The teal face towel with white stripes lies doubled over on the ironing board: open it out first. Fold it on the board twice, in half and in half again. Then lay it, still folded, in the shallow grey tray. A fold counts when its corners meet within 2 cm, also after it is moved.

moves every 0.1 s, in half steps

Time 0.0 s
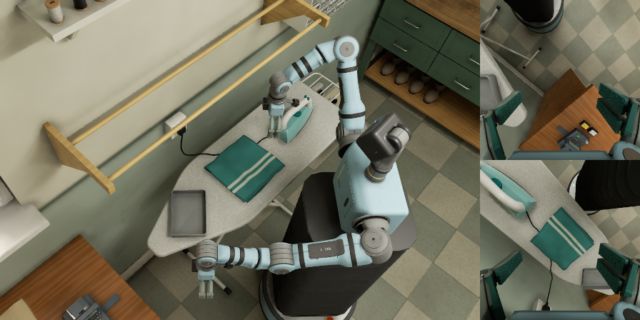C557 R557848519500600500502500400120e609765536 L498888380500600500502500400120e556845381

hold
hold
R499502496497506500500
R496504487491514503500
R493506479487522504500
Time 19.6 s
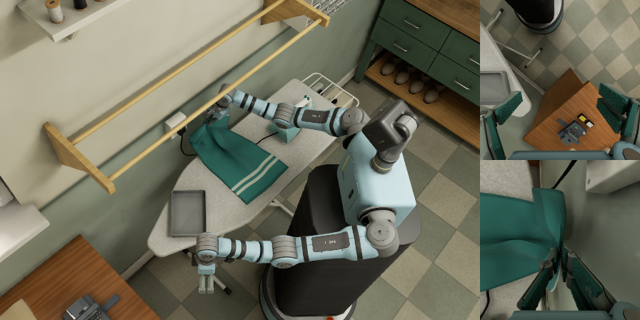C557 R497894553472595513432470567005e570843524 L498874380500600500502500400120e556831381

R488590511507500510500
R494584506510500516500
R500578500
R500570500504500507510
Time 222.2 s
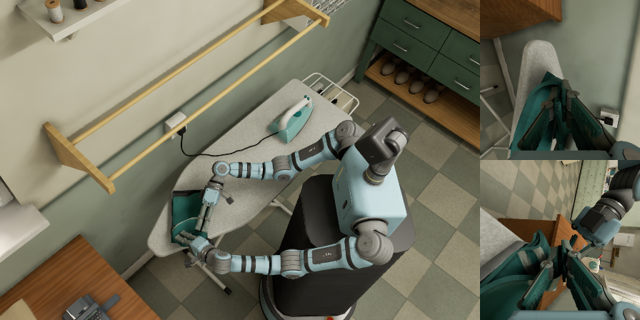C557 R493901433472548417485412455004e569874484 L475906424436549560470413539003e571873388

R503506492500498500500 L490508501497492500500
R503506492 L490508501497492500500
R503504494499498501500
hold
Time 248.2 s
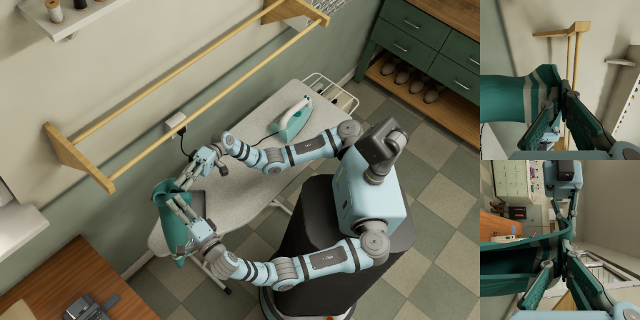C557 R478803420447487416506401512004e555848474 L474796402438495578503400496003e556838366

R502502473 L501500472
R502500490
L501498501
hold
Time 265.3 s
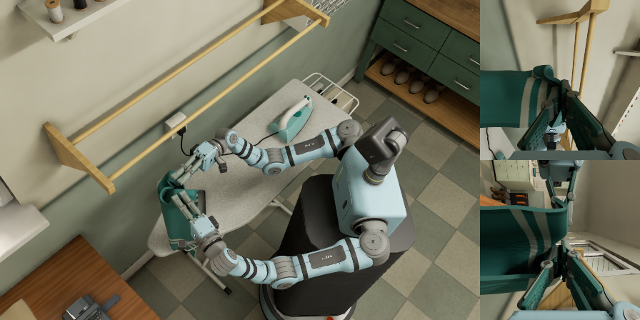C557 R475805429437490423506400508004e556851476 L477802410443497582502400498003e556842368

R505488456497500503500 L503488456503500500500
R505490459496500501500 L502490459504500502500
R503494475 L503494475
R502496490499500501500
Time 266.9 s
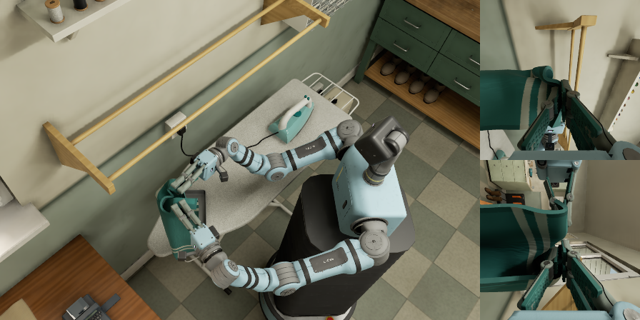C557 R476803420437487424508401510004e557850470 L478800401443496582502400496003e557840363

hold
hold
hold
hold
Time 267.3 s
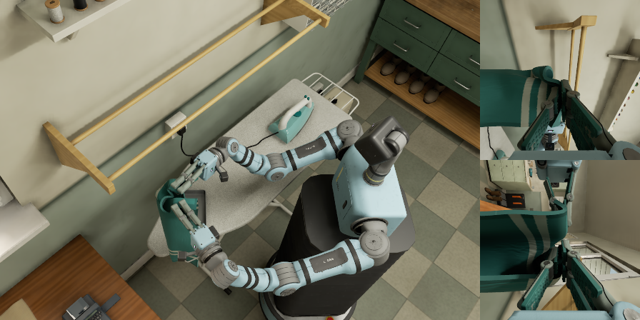C557 R476803420437487424508401510004e557850470 L478800401443496582502400496003e557840363

hold
hold
hold
hold
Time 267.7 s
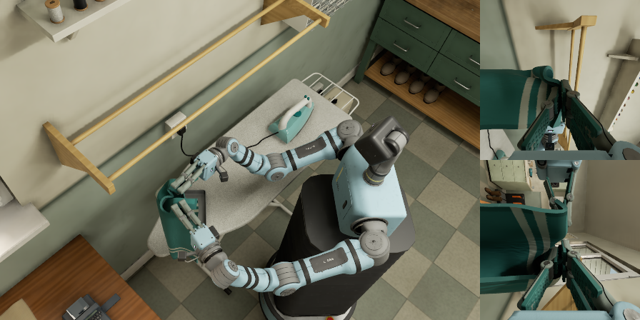C557 R476803420437487424508401510004e557850470 L478800401443496582502400496003e557840363

hold
hold
hold
hold
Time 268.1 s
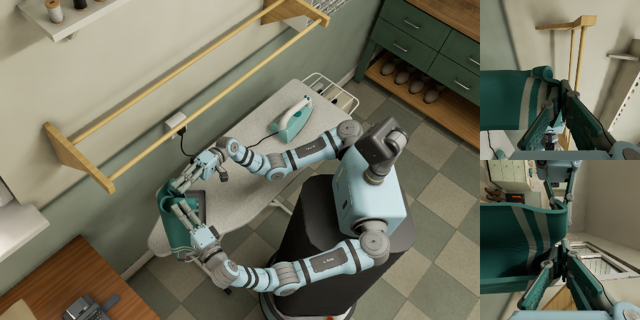C557 R476803420437487424508401510004e557850470 L478800401443496582502400496003e557840363

hold
hold
hold
hold
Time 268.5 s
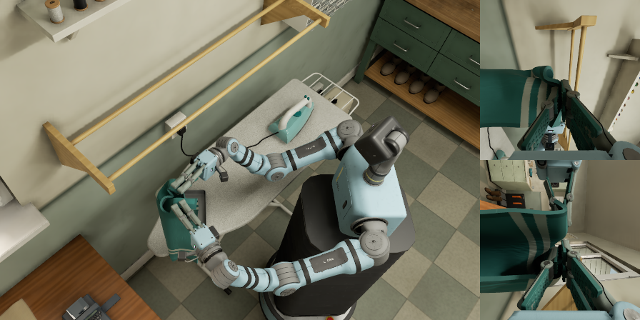C557 R476803420437487424508401510004e557850470 L478800401443496582502400496003e557840363

hold
hold
hold
hold
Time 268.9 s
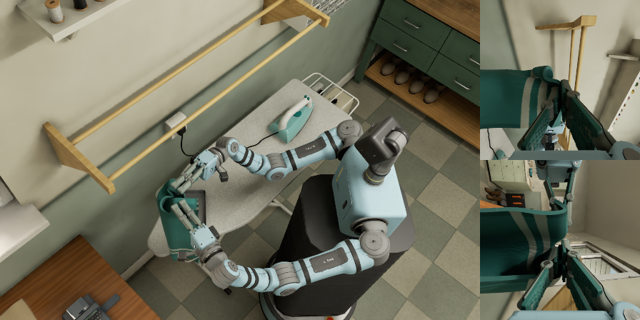C557 R476803420437487424508401510004e557850470 L478800401443496582502400496003e557840363

hold
hold
hold
hold
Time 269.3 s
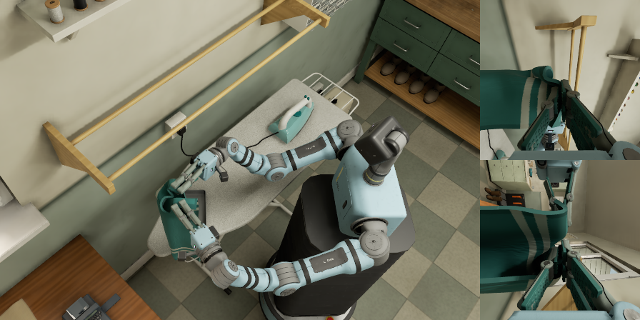C557 R476803420437487424508401510004e557850470 L478800401443496582502400496003e557840363

hold
hold
hold
hold
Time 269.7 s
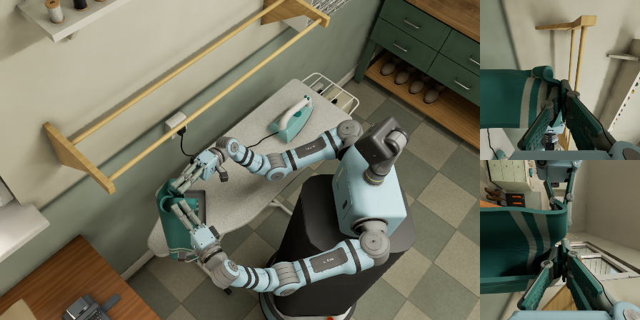C557 R476803420437487424508401510004e557850470 L478800401443496582502400496003e557840363

hold
hold
hold
hold
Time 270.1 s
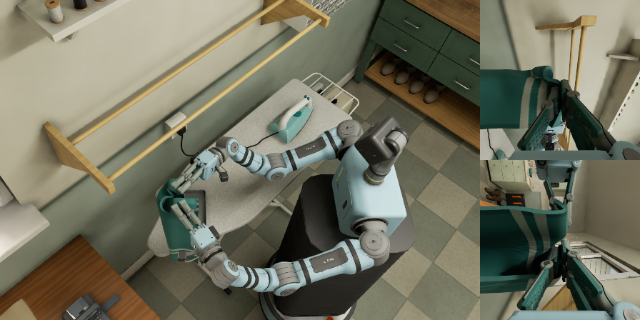C557 R476803420437487424508401510004e557850470 L478800401443496582502400496003e557840363

hold
hold
hold
hold
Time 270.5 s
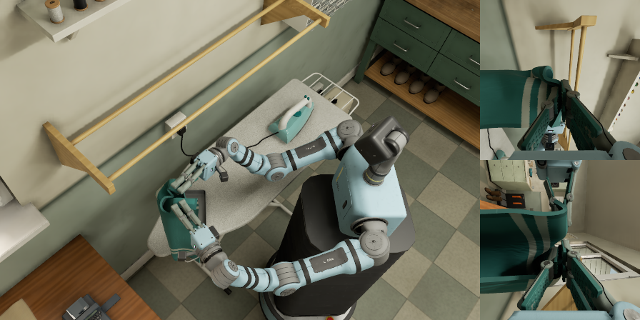C557 R476803420437487424508401510004e557850470 L478800401443496582502400496003e557840363

hold
hold
hold
hold
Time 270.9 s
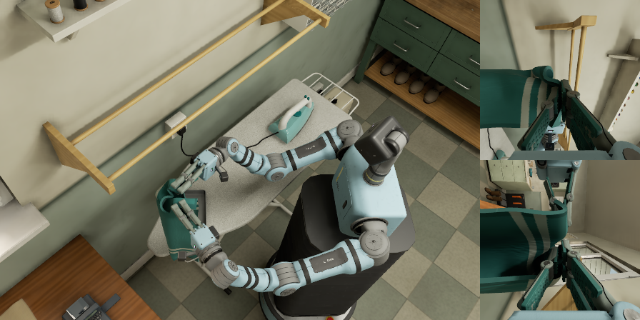C557 R476803420437487424508401510004e557850470 L478800401443496582502400496003e557840363

hold
hold
hold
hold
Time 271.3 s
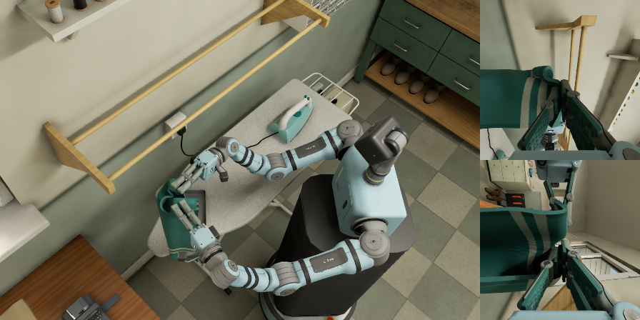C557 R476803420437487424508401510004e557850470 L478800401443496582502400496003e557840363

hold
hold
hold
R501520507503500497500 L503520506499500499500
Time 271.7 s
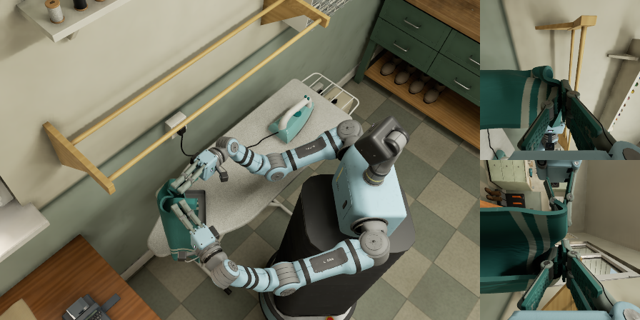C557 R476803420437487424508401510004e557850470 L478800401443496582502400496003e557840363

R500538514506500494500 L504538513496500498500
R497546520509500495500 L504546518
R497542523507500496500 L505544523496502498500
R499536528507500496500 L504538527
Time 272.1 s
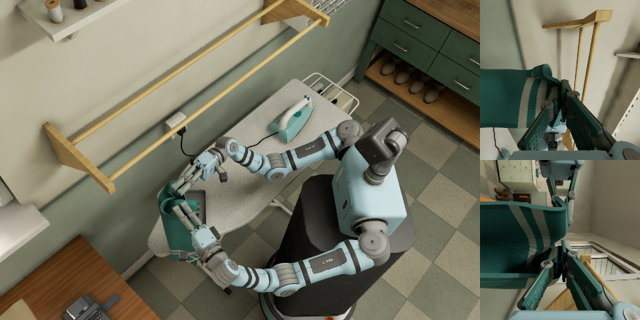C557 R476811423436493423504400505004e558854473 L479808404443499582501400499003e558846365

R499528534504500496500 L503528533497502497500
R500522541503500497500 L503520541
R499516548503500497500 L500516547499502499500
R500514550 L499512551499504499500
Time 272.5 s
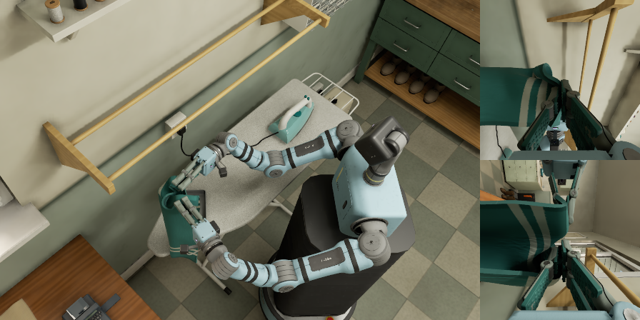C557 R476816431436497423502400503004e558857479 L479813412444501583500400500003e558850370

R499514551 L500512552
R499512551501500499500 L500510550499502499500
R499510551504500499500 L500510550499502499500
R500512550504500499500 L500510550497502500500
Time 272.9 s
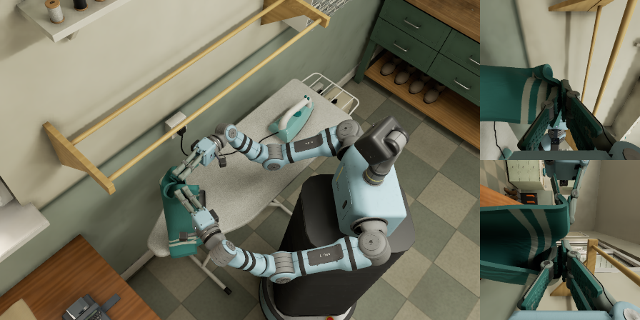C557 R475819442436498423501400501004e558858487 L478816423446502584499400502003e558851377

R500514550 L500512550497502500500
R500514550503500497500 L500514550499502499500
R499516548 L500514550499502499500
R499518548503500497500 L499516548499502499500
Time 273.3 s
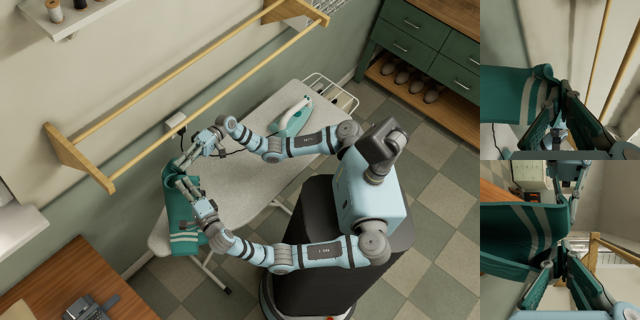C557 R475822452436501423499400499004e559859496 L478819433447503585498400503003e558852385

R500520550504500499500 L499516548499504499500
R502520548504500499500 L500518550499504499500
R500520547503500497500 L500518547
R500518547503500497500 L500518547497502500500
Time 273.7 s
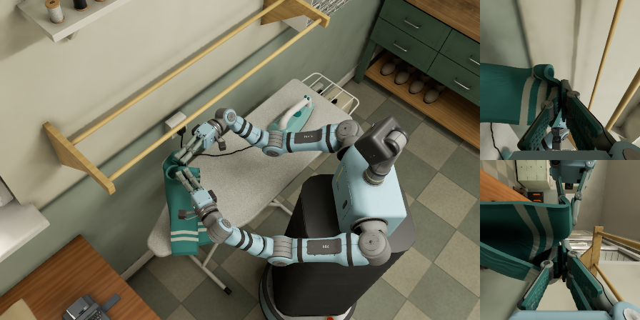C557 R475826462436504423498400497004e560860504 L478823444449505586497400504003e558852391

R500518547503500497500 L500518547496504498500
R502520548506500497500 L502518548
R500520544 L500516544499502499500
R499512528 L499510528
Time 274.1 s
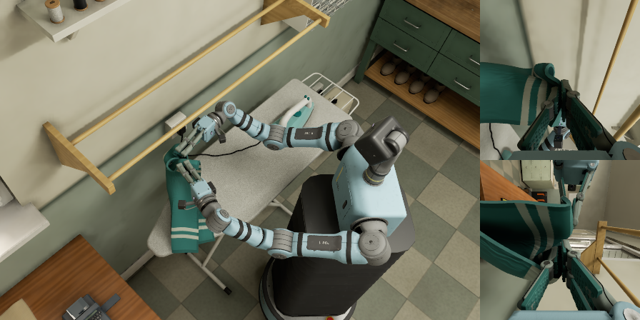C557 R475830472437507423496400494004e562859511 L477826453451506587497400505003e559851397

hold
hold
hold
hold
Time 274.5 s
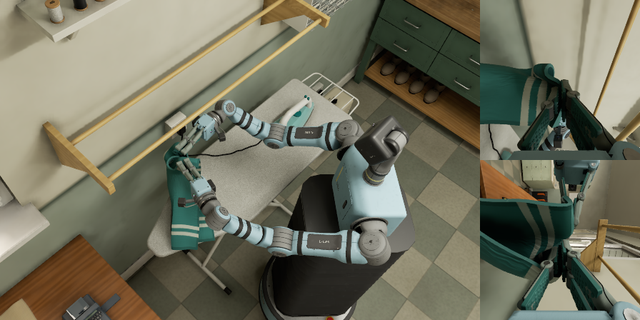C557 R475831474437507423496400494004e562859511 L477827455451507587497400506003e559851398

L501500499499500499500
L501500501
R501500501
hold
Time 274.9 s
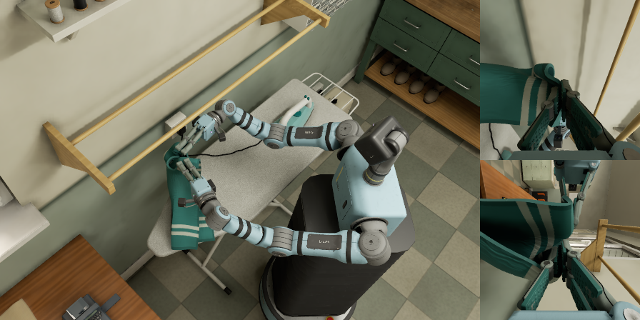C557 R475831474437507423496400494004e562859511 L477827455451507587496400506003e559850398

hold
hold
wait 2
R500484483 L500484483
R499468467499502501500 L501468466501498501500
